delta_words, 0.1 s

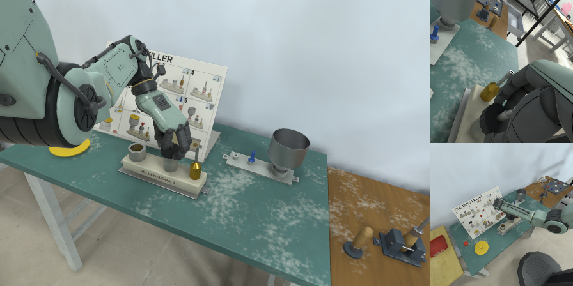R -76 425 549, 1 100 0, 81 0 -58, 46, tips 20 21 149, 31 88 150, 8 86 150, -14 51 67. Camera 545, 7 58 81, 99 -11 0

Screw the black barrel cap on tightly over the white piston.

R up 3 ccw 4 open 1t500500500i500500500m501500500r500499501
